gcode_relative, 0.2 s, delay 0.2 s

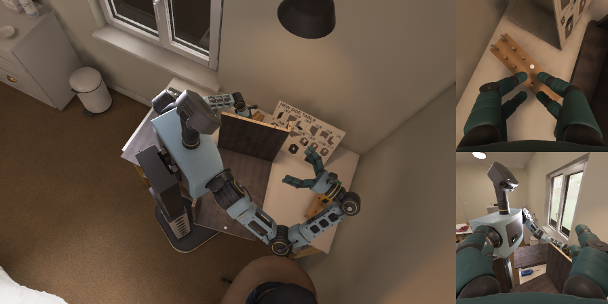R 315 -301 1479, -28 96 0, 96 28 -1, 112, tips 18 -73 127, 19 73 127, -19 73 127, -19 -73 127. L 562 190 857, 34 -22 -92, -55 -84 0, 14, tips 18 16 132, 19 -15 131, -19 -16 131, -19 15 131. Base. Camera -177 -432 2448, 29 29 -91, 82 -57 8

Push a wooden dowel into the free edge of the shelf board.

T2 G91 G1 X0.1 Y-1.0 Z-2.1 A0.0 B-0.3 C0.0 S14.8
